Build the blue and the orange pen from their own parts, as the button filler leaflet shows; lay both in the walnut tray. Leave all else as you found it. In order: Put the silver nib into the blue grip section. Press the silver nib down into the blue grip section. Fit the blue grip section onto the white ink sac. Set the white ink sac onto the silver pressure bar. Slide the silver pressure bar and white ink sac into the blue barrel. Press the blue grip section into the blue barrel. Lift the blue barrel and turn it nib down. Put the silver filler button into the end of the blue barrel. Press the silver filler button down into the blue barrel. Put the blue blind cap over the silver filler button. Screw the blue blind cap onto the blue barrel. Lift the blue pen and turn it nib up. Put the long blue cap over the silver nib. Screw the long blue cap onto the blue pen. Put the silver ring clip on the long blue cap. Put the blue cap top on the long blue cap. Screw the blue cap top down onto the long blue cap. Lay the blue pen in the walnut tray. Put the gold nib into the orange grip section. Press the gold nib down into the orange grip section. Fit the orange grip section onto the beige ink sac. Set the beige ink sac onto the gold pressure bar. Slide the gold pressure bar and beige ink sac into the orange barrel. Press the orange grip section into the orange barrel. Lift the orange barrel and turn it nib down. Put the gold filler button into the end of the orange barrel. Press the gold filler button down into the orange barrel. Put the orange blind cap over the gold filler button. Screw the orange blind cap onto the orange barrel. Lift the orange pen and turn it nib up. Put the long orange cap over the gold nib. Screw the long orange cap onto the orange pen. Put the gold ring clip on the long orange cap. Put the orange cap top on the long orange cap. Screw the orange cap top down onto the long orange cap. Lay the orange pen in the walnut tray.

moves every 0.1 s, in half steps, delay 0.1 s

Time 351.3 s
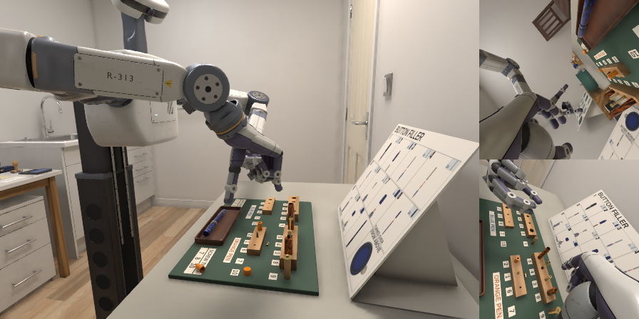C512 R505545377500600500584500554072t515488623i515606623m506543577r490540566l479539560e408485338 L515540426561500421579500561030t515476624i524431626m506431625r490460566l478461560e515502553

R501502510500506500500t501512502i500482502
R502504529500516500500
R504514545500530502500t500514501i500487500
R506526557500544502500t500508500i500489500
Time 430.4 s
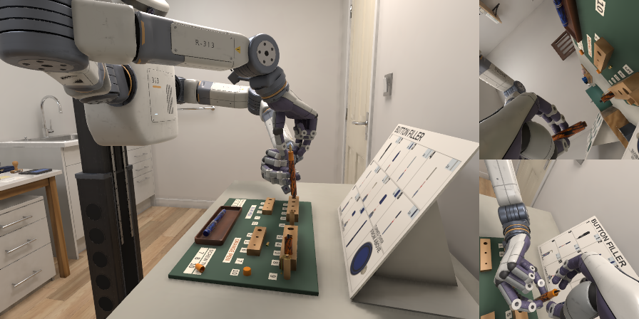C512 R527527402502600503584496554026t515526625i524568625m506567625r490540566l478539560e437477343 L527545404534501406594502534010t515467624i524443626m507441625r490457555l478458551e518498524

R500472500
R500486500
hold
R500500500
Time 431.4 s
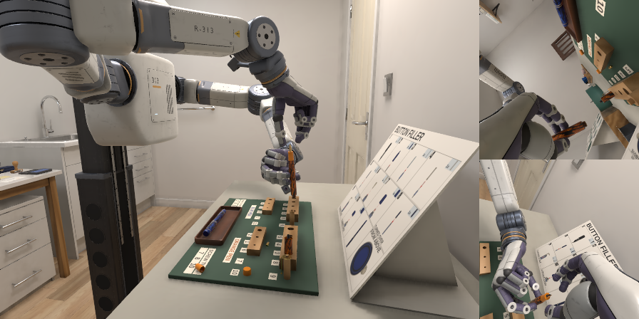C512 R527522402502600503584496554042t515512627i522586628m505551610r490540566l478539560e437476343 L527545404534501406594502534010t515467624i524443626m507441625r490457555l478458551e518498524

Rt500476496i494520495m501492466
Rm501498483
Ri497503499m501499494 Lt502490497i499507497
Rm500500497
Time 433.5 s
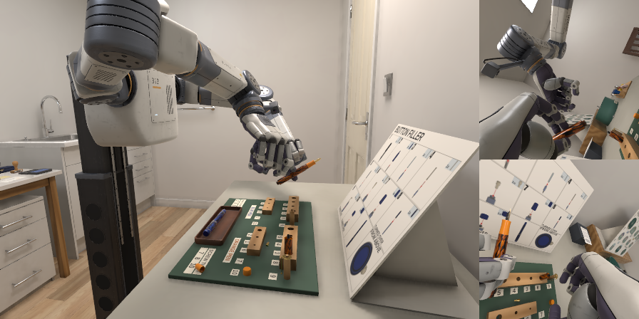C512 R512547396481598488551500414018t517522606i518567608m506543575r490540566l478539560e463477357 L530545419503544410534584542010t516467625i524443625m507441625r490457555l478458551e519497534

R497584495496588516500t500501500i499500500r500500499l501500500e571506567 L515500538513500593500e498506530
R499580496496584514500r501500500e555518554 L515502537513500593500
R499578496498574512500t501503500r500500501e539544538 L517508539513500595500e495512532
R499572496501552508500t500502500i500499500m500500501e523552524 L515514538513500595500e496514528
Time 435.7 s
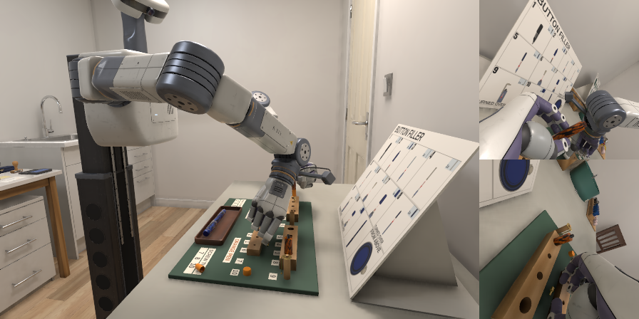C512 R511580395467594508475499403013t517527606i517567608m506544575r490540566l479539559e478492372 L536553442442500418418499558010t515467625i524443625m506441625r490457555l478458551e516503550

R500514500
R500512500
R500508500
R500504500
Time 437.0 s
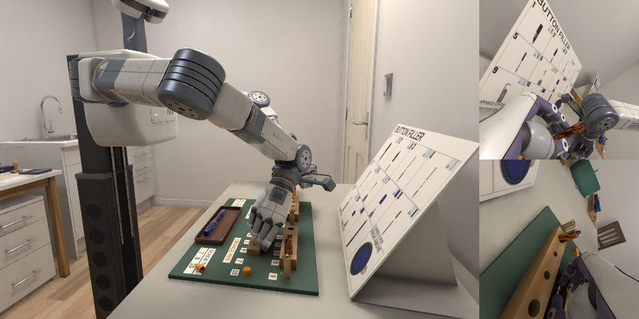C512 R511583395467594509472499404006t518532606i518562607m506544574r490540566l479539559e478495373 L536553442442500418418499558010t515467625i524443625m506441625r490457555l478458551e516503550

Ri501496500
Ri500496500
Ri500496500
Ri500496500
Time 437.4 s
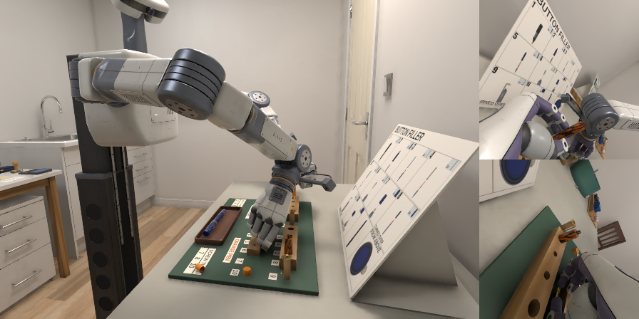C512 R511583395467594509472499404008t518528606i518558607m506544574r490540566l479539559e478495373 L536553442442500418418499558010t515467625i524443625m506441625r490457555l478458551e516503550

Ri500498501
Rt500503500i500499500m500500499r500500499
Rt500505499i500497499m500500497r500500497l500500498
hold
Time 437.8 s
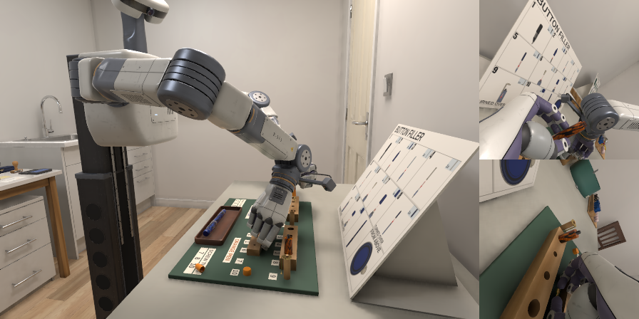C512 R511583395467594509472499404006t518530606i518557607m506544574r490540566l479539559e478495373 L536553442442500418418499558010t515467625i524443625m506441625r490457555l478458551e516503550

Rt500504499i500496499m500500497r500500497l501500497
Ri501496499m500500497r500500497
Rm500500497r500500497l501501497
Rt500502498m500500497r500500497
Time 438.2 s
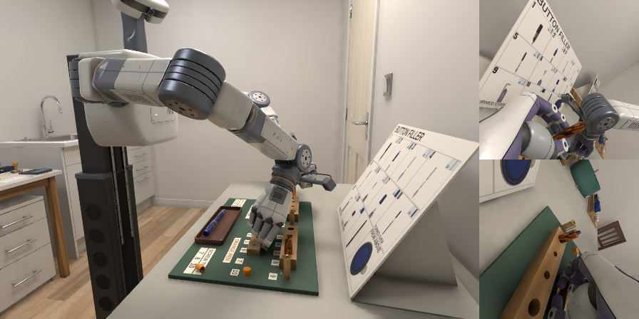C512 R511583395467594509472499404004t518532607i518558608m506544570r490540562l479539556e478495373 L536553442442500418418499558010t515467625i524443625m506441625r490457555l478458551e516503550

Rm500500497r500500497l500500498
Rm500500497r500501498l500501498
R500502500
R500498500m500501498r500501499l500501499
R500494500
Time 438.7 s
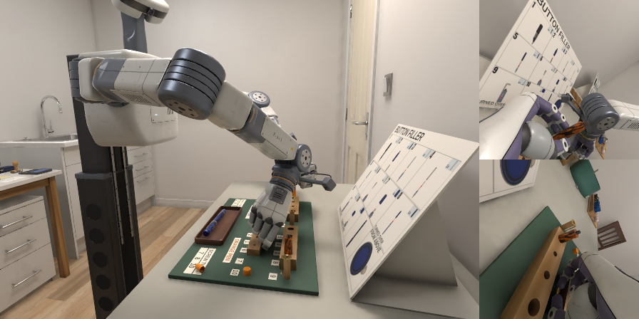C512 R511583395467594509473499404004t518532607i519558608m506544566r490541559l479541553e478495373 L536553442442500418418499558010t515467625i524443625m506441625r490457555l478458551e516503550

R500492500r499501499
R500492500t500500499i500497498m500500501r499501500
Rm500499502r500501501l500500501
Ri500496498
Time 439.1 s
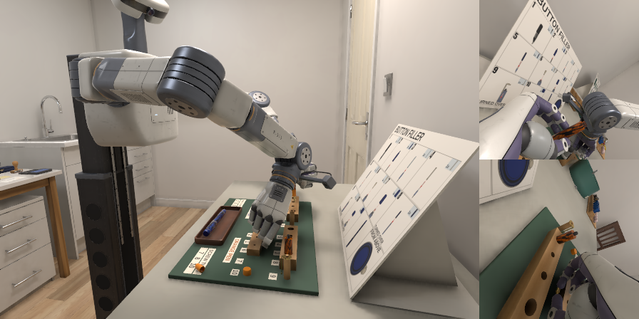C512 R511581395467594509472499404004t518532607i518557608m506544566r490542558l478541553e478494372 L536553442442500418418499558010t515467625i524443625m506441625r490457555l478458551e516503550

Rm500500502r500500502l500499502
hold
R500498500
R500492500
R495486505500494498500
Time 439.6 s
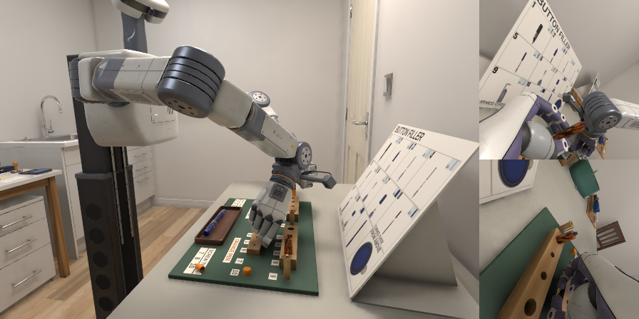C512 R511581395467594509473499404004t518531607i518557608m506544567r490541560l478540555e478493372 L536553442442500418418499558010t515467625i524443625m506441625r490457555l478458551e516503550

R484480514501484494500
R474478529499466490500
R465480545499444482500
R465488562501426476500e500468498
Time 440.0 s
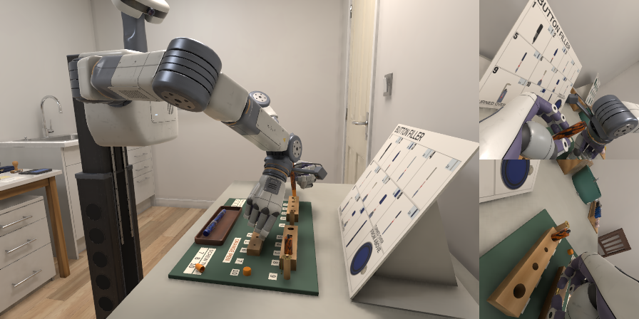C512 R508577398470595505485500401004t518531607i518557608m506544567r490541560l478540555e476490370 L536553442442500418418499558010t515467625i524443625m506441625r490457555l478458551e516503550

R473494573506416475500e505474507 Lt503490497i498507498
R489502573508414475500e507484509
R506508568511418477500t499502499e497508493
R518512555513430482500r500500499l501501499e490520486 Le500500498
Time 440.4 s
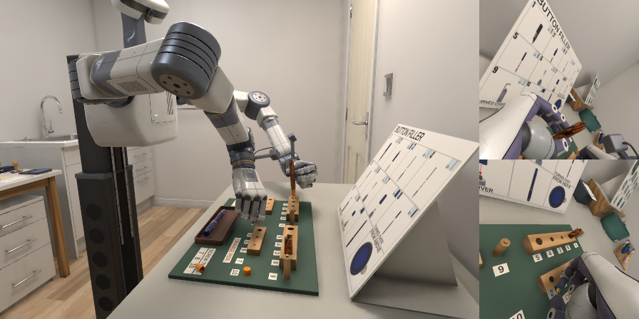C512 R504576412488599495542500409004t518531607i518557608m506544567r490541560l478540555e477485371 L536553442442500418418499558010t515467625i524443626m506441625r490457555l478458551e516503550

R525518538510452487500t500504498i501495498m500500499e488524484
R523518520505472493500m500500498r500501498l500501498e490528488
R517516507503488496500r500501498e491524491
R508510501i501495498e493518493
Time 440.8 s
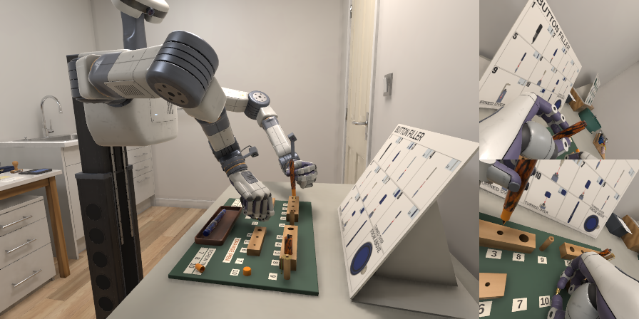C512 R509580421499600499574500432004t518532607i519557608m506544566r490542559l478541553e475491368 L536553442442500418418499558010t515467625i524443626m506441625r490457555l478458551e516503550

Rt499501498i500496498l501500500
R500502498m500500501r500499501l501499501
Ri501496498m500500502r500499502
Rl500500502 Lt501490497m500502500
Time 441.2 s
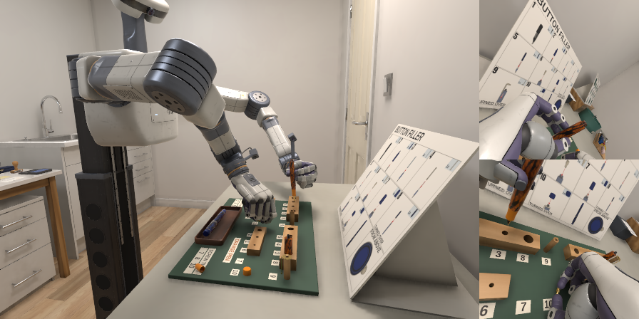C512 R509581421500600500574500433004t518532607i518557608m506544566r490542558l479541553e474492368 L536553442442500418418499558010t515467625i524443626m506441625r490457555l478458551e516503550

R500502500
R500506502
R500510502
R502512502
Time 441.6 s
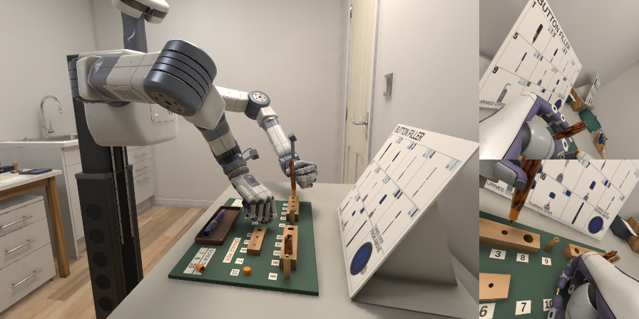C512 R509581421500600500574500432004t518532607i519557608m506544567r490541560l478541555e474493368 L536553442442500418418499558010t515466624i524443626m506440626r490457555l478458551e516503550

hold
R500504500
hold
hold
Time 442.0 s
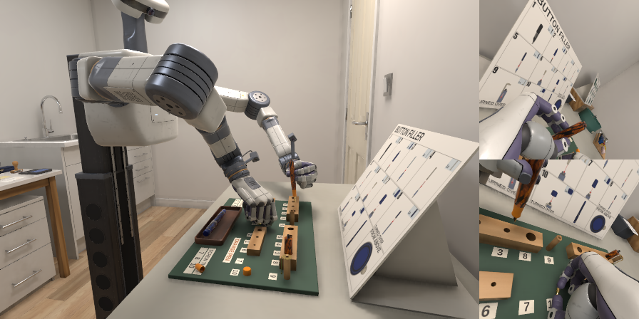C512 R510583421500600500574500433004t518532607i519557608m506544567r490541560l478541555e475494368 L536553442442500418418499558010t514466624i524443626m506440626r490457555l478458551e516503550

Lt502491497m500504498
Rt500501500i500498499
Rt500500501i500499500
Rt500498500i500502500
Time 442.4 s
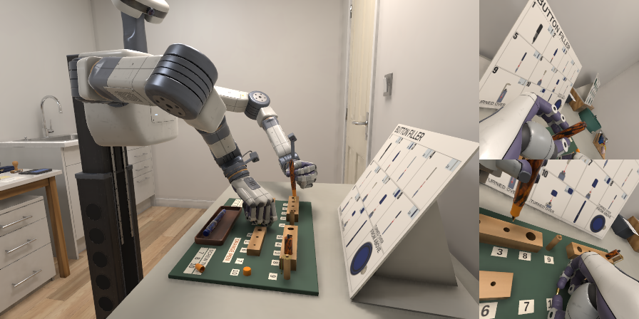C512 R509583421500600500574500432004t518532607i519557608m506544567r490541560l478541555e475494368 L536553442442500418418499558010t514467624i524443626m506440626r490457555l478458551e516503550

Rt500495500i500505500
Rt500492500i499511499m500500502r500500502l500499501
Rt500497499i499509499m500499504r500499503l500500502
Rm500499505r500498503l500500502
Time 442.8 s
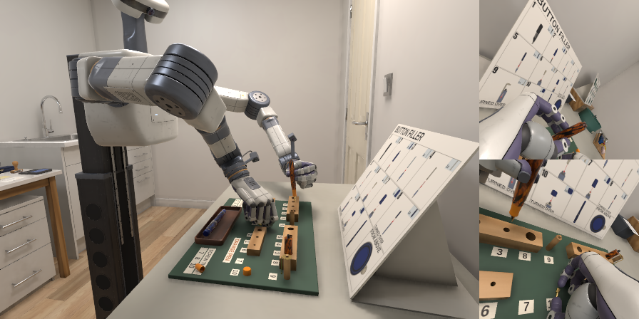C512 R509583421500600500574500432014t517526607i518565608m506544568r490541561l478540555e475494368 L536553442442500418418499558010t514467624i524443626m506441626r490457555l478458551e516503550

Ri499501500m500500504r500499503l500500502
Rm500500503
Rr500500502l500500501
Rr500500502l501500501
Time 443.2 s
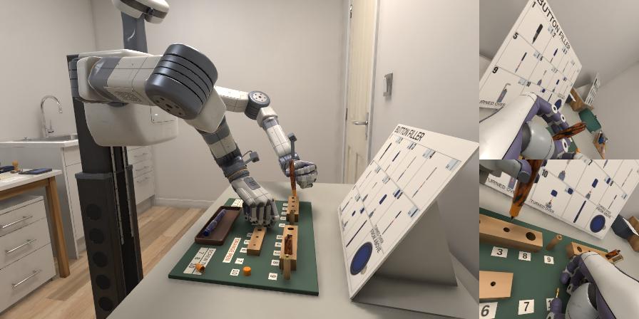C512 R509583421500600500574500432014t518527606i517567608m506543574r490540565l478540558e475494368 L536553442442500418418499558010t514467624i524443626m506441626r490457555l478458551e516503550

hold
Rl501499501
R500496500l500499501
R500490500
R500482500500490500500
R500476500500474500500
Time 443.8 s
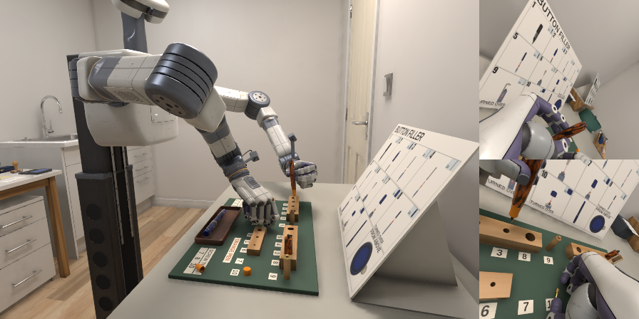C512 R509582421500600500574500432014t518527606i517567608m506543574r490540566l479539559e475493368 L536553442442500418418499558010t514467624i524443626m506441626r490457555l478458551e516503550

R500474500500454500500t500501500i500499500
R500478500502432500500t500503499i501497499m500500499r500501498l500500499e447480446
R500484500502414500500t500501500i500499500m500500501r500501500l501500500e423496430
R500488498500406500500t500503499i500498499m500500499r500500499l500500499e415502431
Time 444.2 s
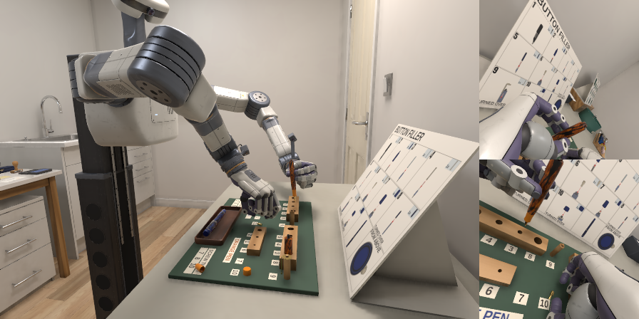C512 R510577422499600500591500459012t518528606i517566607m506543574r490540566l478539559e468488361 L536553442442500418418499558010t514467624i524443626m506441626r490457555l478458551e516503550

R500488498500404498500t500503501i500497501m500500501r500500501l500500501e419494442
R502488498502402498500t500501500i500498500m500501500e437478459
R504492499502406500500t500501501i500498501e465462479 Le500498500
R506500501502412500500t500500499i500498499e503442505
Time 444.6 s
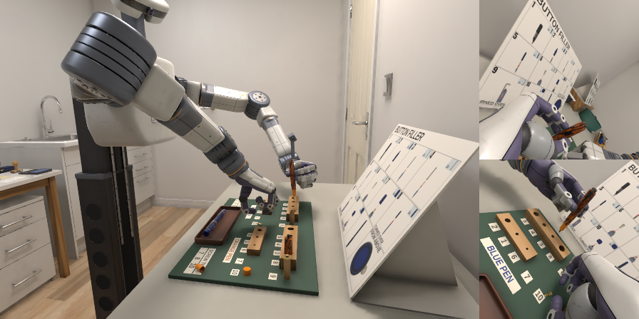C512 R510574421500600499594500535008t518530606i518564608m506543574r490540566l478539560e452484349 L536553442442500418418499558010t514467624i524443626m506441626r490457555l478458551e516503550

R508508499502430500500t500501500i500499500
R508514497502454498500i500498499r500500499l501500499e540446532
R505518497500474500500t500499500i500500501r500499500l501500500e531478525
R500516498500490500500t500500501e509504505
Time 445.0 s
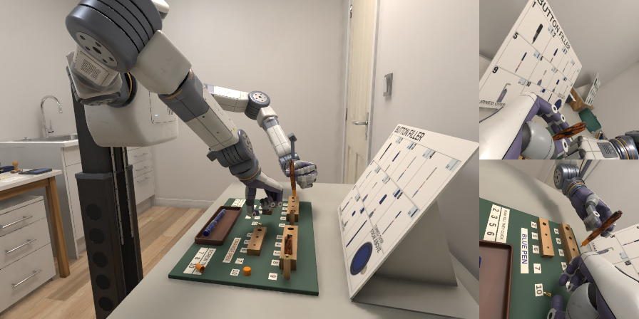C512 R511576421500600500571500571007t518531606i518563607m506544574r490540566l479539560e457474353 L536553442442500418418499558010t514467624i524443626m506441626r490457555l478458551e516503550

R500512498e500512498
Re498508498
Rr500501500
Ri500500499
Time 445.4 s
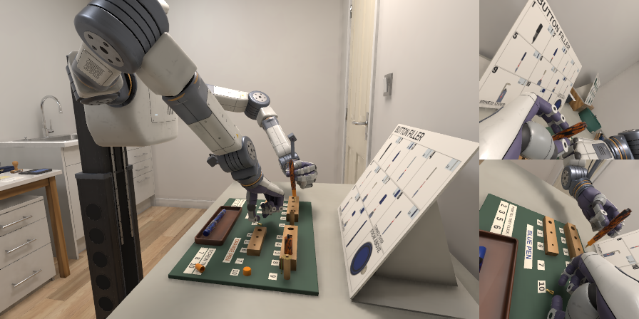C512 R511579421500600500568500574008t518531607i518563608m506544574r490540566l479539560e458475354 L536553442442500418418499558010t514467624i524443626m506441626r490457555l478458551e516503550

hold
hold
R498504502
R497508504500504500500e488532488
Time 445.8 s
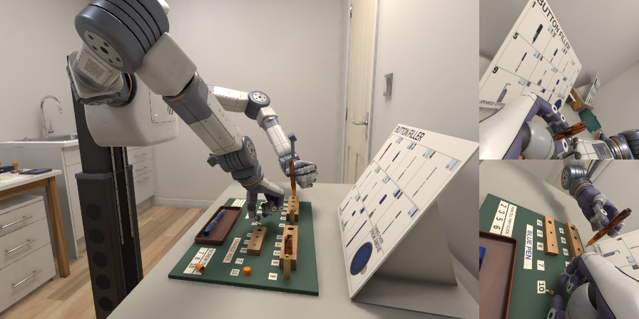C512 R511579421500600500568500574008t518531607i518563607m506544574r490540566l479539560e458476354 L536553442442500418418499558010t514467624i524443626m506441626r490457555l478458551e516503550

R497514504500506500500e482544483
R500520500500506500500e484546486
R500520500500504500500
R500514500
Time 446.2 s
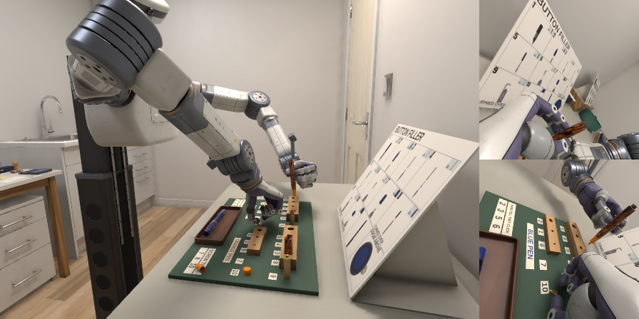C512 R511581421500600500570500571008t518531607i518563607m506544574r490540566l479539560e456483351 L536553442442500418418499558010t514467624i524443626m506441626r490457555l478458551e516503550

R500508500
Re495508495
hold
hold
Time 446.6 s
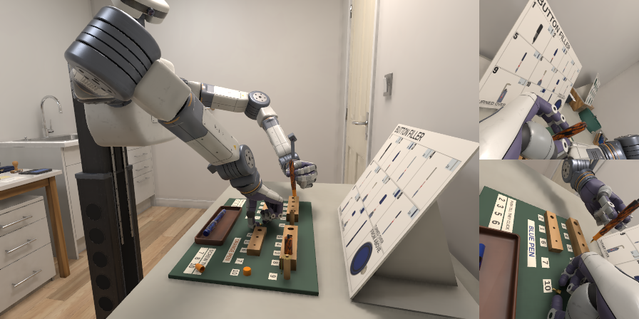C512 R511583421500600500571500571008t518531607i518563607m506544574r490540566l479539560e455486351 L536553442442500418418499558010t514467624i524443626m506441626r490457555l478458551e516503550

hold
hold
Rt500505499i500495500
hold
